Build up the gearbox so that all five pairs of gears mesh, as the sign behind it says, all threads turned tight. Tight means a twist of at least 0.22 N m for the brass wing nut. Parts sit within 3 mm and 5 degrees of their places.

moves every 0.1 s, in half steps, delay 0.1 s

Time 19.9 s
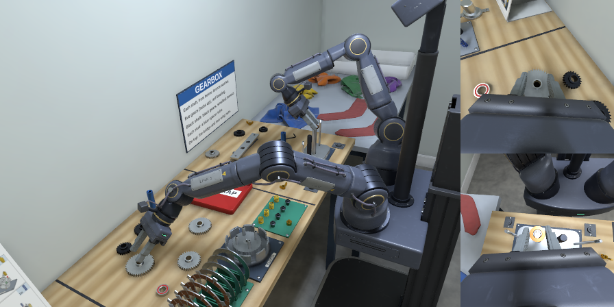C531 R575681579562576478466500406033e612608592 L413708444436567463450500586042e522637452

hold
R502502502 L502516502
R500508502 L500534504
R500514502 L500540506
R502518502 L502524504498500502500
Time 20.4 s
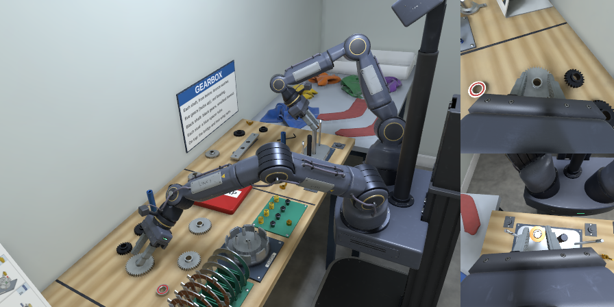C531 R574682579562576478466500406033e612608592 L412712444436567463450500587042e520639452

R504524502 L504510500
R504534500
R502552500
R502568500
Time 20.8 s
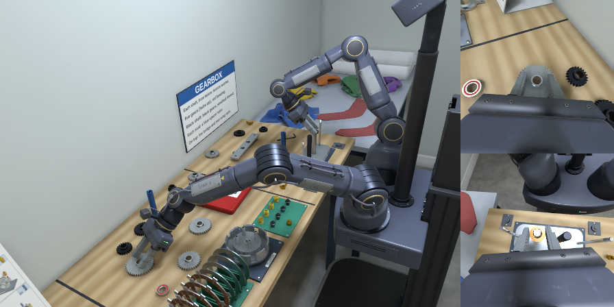C531 R574688579562576478466500406033e610609593 L412715445435566462450500586042e519640453

R502580502
R504582502
R502572500
R502556500
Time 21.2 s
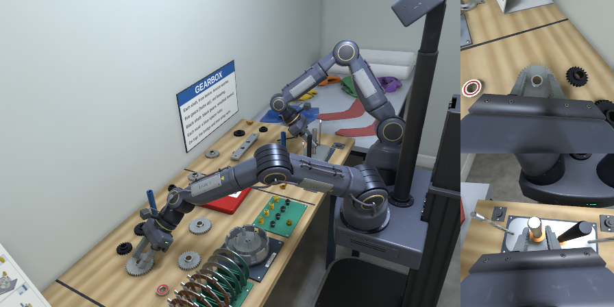C531 R575704579562575478466500406033e603614595 L412715445435566462450500586042e519640453

R502538500
R504522500
R502508500
hold
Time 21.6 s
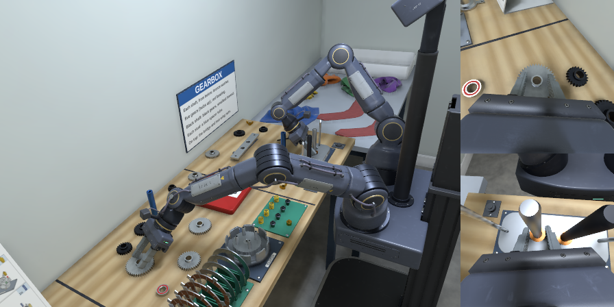C531 R575711579562575478466500406033e599617596 L412715445435566462450500586042e519640453

R502500502
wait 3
R502498500500500500510 L502498502500500500460
R502498500500500500509 L502498502500500500460
L504498500500500500460
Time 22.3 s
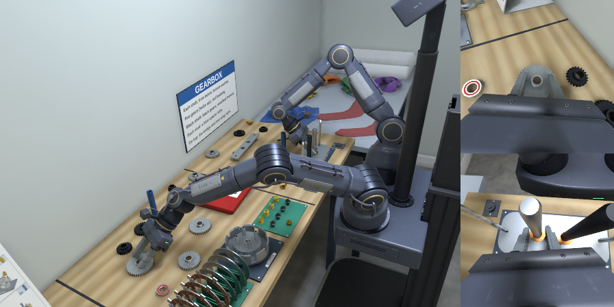C531 R574711579562576478466500406033e599617596 L412715445435566462450500586042e519640453

hold
L502496500500500500474
L502496500
R502484500 L507486509500502500500
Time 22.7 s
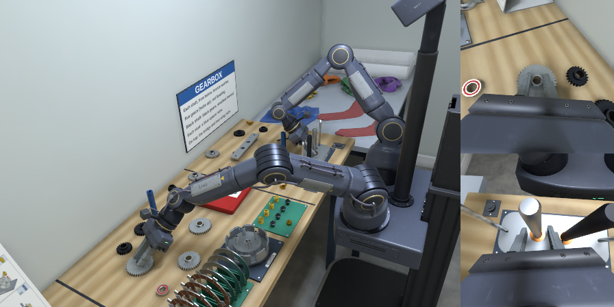C531 R574711579562575478466500406042e599617596 L412715445436567462450500586025e519640453

R502458500 L521466520500506500500
R504426500 L539448543500510502500
R506402500 L559442565500514502500
R504394502500492502500 L570454584500516500500e546440505
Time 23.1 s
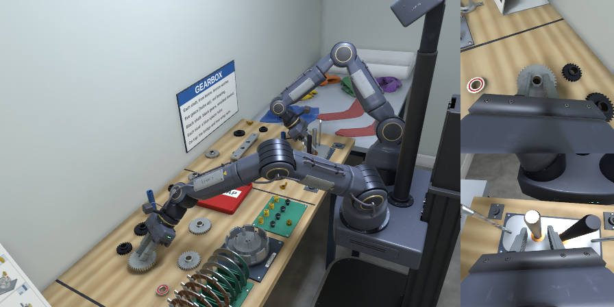C531 R574703579562576478466500406042e603614595 L416710449434567465453500588025e523634453

R502400504500480502500 L577460590500518500500
R497422512502470504500 L578468588500520500500
R486440527502464504500 L579468590500522500500
R479462541502460506500 L579468592500522500500
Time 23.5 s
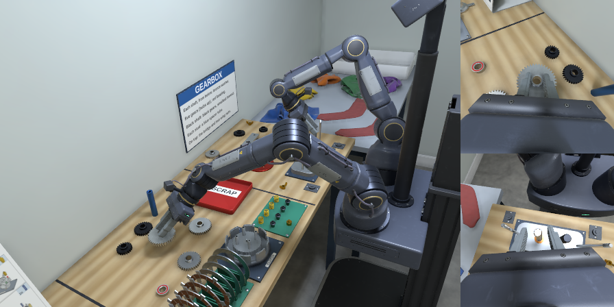C531 R574683580562577487480500402042e610609592 L432702468430567475466500594025e535619455

R474486550500460504500 L577470592500522500500
R472504552500460504500 L579470592500524500500
R472514552500460504500 L581470590500524502500
R472516548500458506500 L583470591500524502500
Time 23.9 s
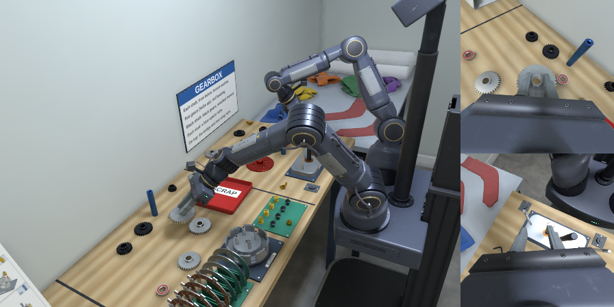C531 R568680589561579502504500400042e608610592 L446697484427567485480500598025e542614456

R474516546500460504500 L584470587500524500500
R472516548500460504500 L586470587500526500500
R474516546500460504500 L586472583500526500500
R475514544500458504500 L588472583500526500500
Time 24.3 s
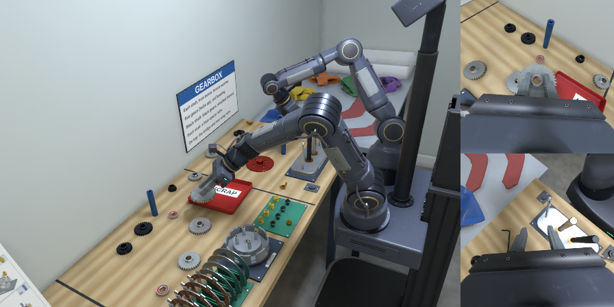C531 R561684600555581521536499407042e604613593 L465691504426567500499500600025e553607456

R475514542500460502500 L590472581500526500500
R475514542500460502500 L592472581500528500500
R475514542500460502500 L594472577500528500500
R475512542500460502500 L595472575500526500500
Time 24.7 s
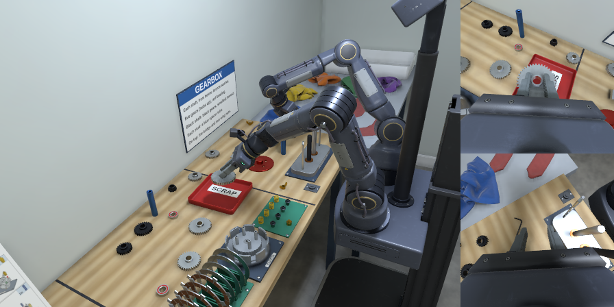C531 R557686608547582533558500419042e603614594 L481687518427567512516500599025e559604456

R473514542500458502500 L597472576500526500500
R473514542500458502500 L597474574500526500500
R473514542498460502500 L599474572500526500500
R475512540498460502500 L599474570502526502500
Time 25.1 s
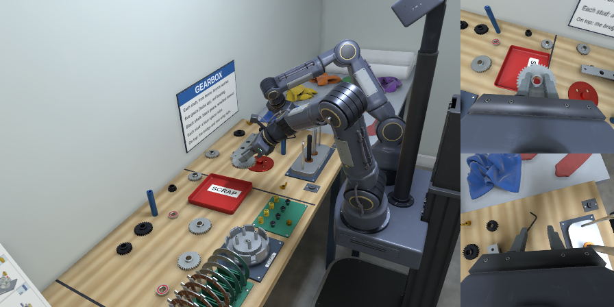C531 R551689616535582545579500439042e604614596 L500682534430567525534500594025e564603456

R475514540500460502500 L601472570502526502500e498500506
R473514542500458502500 L603474568500526500500e491500509
R473512542500460500500 L599476564500524498500e489500517
R471512542500460500500 L601474566500524500500e488500525
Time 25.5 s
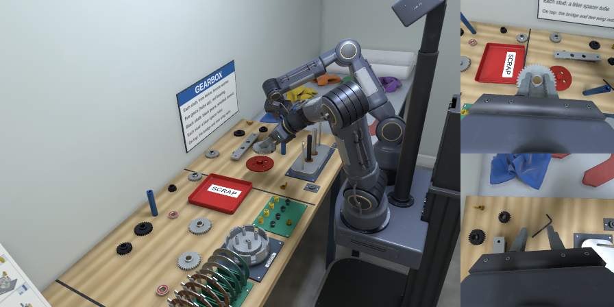C531 R545692625521583552593500463042e606615599 L520677547435567537550500587025e565602457

R471514542500460502500 L603474566502522500500
R471514542500460502500 L603474564500522500500
R471514544500458502500 L605476564500522500500
R469514544500458500500 L603478564500522500500
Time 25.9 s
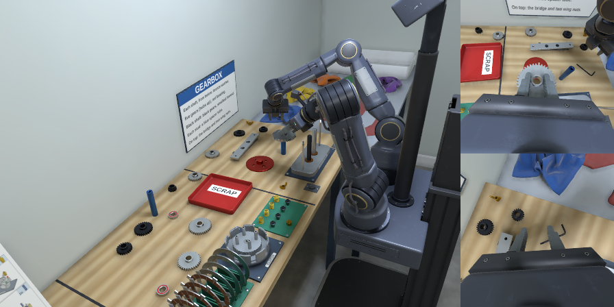C531 R538696635503583556600500494042e608616604 L543672562443567547564500577025e561602465

R468516546500460500500 L605484564502520500500
R467516544502460500500 L600494560502518500500
R466518546502460502500 L594508557502516500500
R466520548500460502500 L575524546500510500500
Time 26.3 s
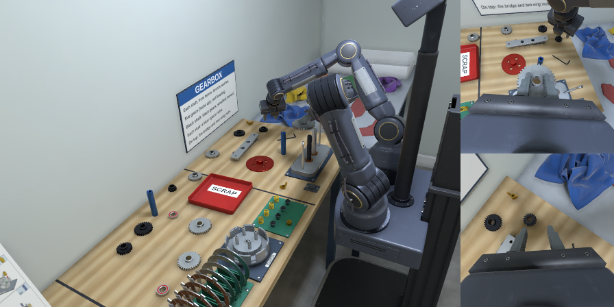C531 R532699643490583555598499520042e609618607 L561670574449567554573500568025e558603477

R468524546500462502500 L546536526500504500500
R475528534500468500500e503530534 L521532510
R482530521500476500500
R491526509500486500500
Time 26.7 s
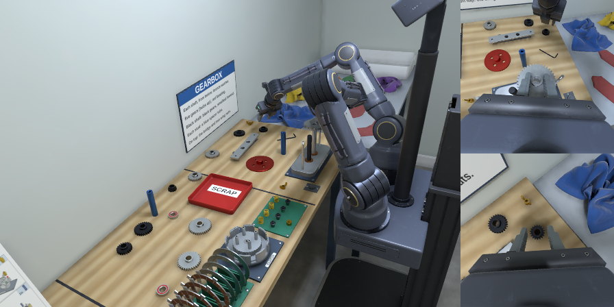C531 R525704653475583550589500545042e611623613 L572677581452567556576500565025e558605491

L500496496
hold
hold
hold
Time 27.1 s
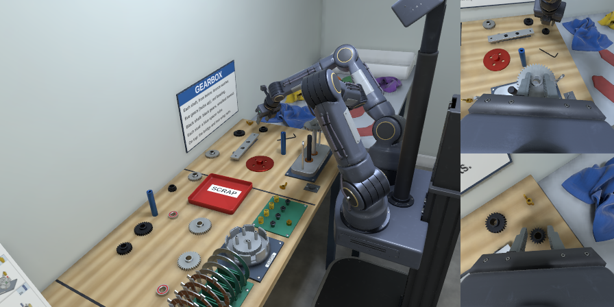C531 R524708654472583548586500550042e610625616 L572677581452567556576500565025e558605491

hold
hold
R500496496 L500498494
R500496494
hold
L500496496
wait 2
R502514498 L502498498
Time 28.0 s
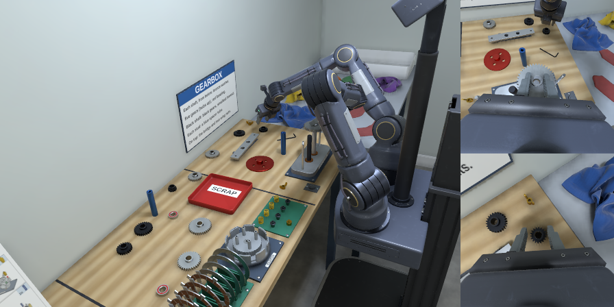C531 R524708654472583548586500550042e610625615 L572677581452567556576500565025e558605490

R504534496 L500502498
R504540496 L500508498
R502532496 L500514498
R502514498502500502500 L502520496
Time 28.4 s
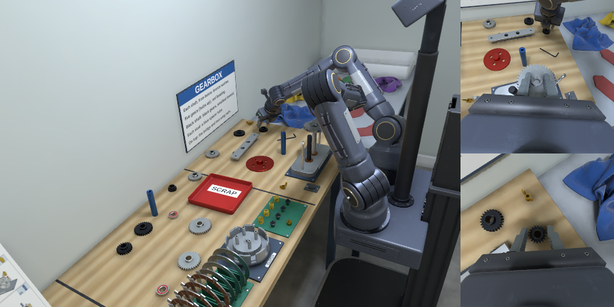C531 R524713653472583548587500550042e609626616 L572678581452567556576500565025e558605491

L502528496
R500498496 L502542496
L500560498
L502572498e488524555
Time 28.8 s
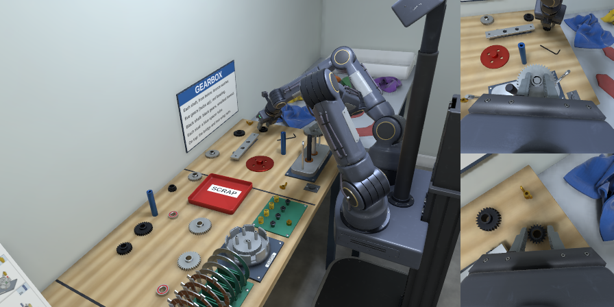C531 R525715653472583549586500550042e608627616 L572685581452567557576500565025e557606495

L500580496
L500574496
L502560496
L502542496
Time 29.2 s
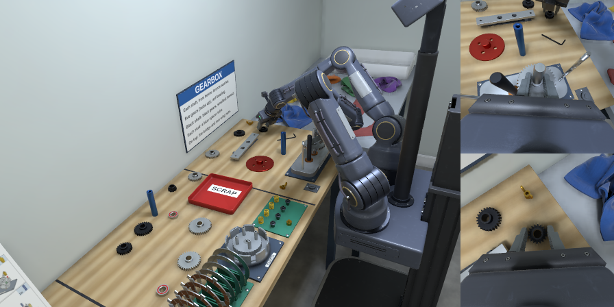C531 R524716653472583549587500550042e608627616 L572700581452567557576500565025e555611506

L502524496
L500508498
L500500498
hold
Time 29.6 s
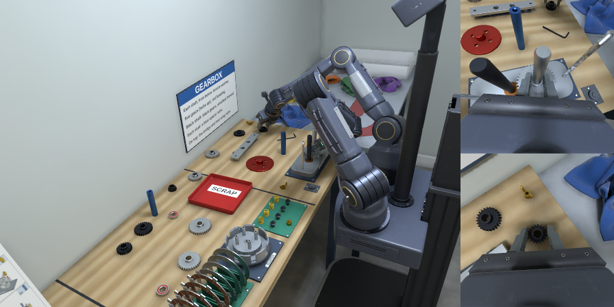C531 R524716653472583549587500550042e608627616 L572707581452567557576500565024e555614512

hold
L502498496500500500517
hold
hold
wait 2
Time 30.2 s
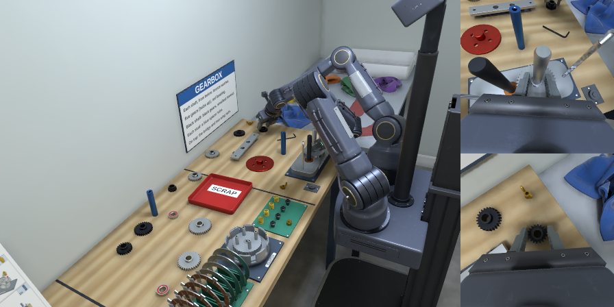C531 R524715653472583549587500550042e608627616 L572707581452567556576500565041e555614512

L500500498
L500492498
L500466498
L500436498
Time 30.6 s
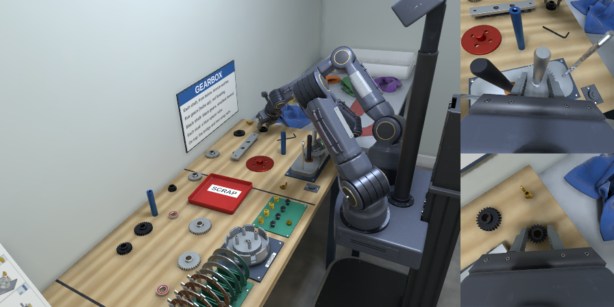C531 R524716653472583549587500550042e608627616 L572705581452567556576500565041e555613510

L500408498
L500394498e506466422
L494388496500498500500e506472424
L479398492500494500500e503478430
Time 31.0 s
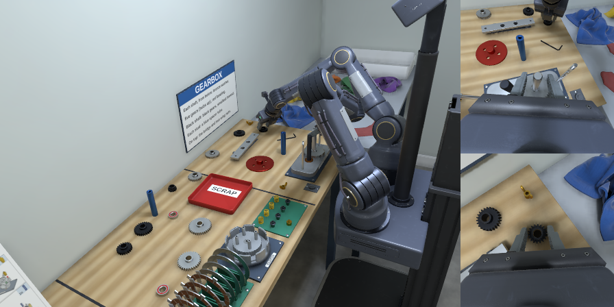C531 R524715653472583549587500550042e608627616 L571685580452567556576500565041e557606495

L445428484500490500500
L412464475498488500500
L394496470498488498500
L390514470498486498500
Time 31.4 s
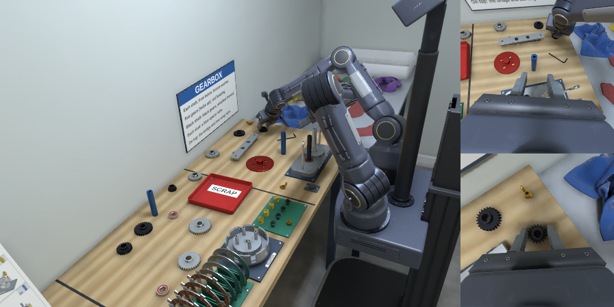C531 R524716653472583549587500550042e608627616 L556675577449568552571500570041e555604481

L392522470500486500500
L390522468500484500500
L390522468498484498500
L390522470498484498500
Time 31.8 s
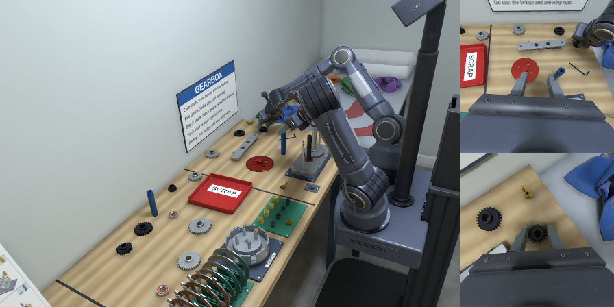C531 R524715653472583549587500550042e608627616 L536680571445569547564500577041e553605476

L390522470498484498500
L392520468498484498500
L390520468498484498500
L392520470500484500500e466520495
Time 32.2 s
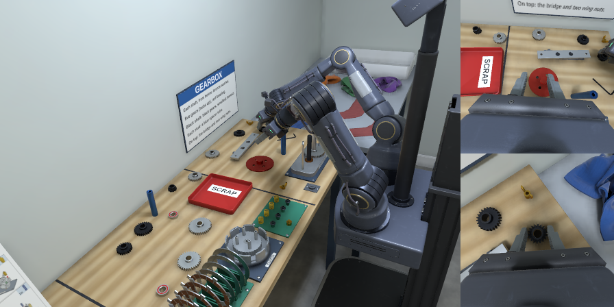C531 R524715653472583549587500550042e608627616 L511685564441571538554500584041e548608472

L392522470500484500500
L392522470498484498500
L392520470498484498500
L394520470500484498500
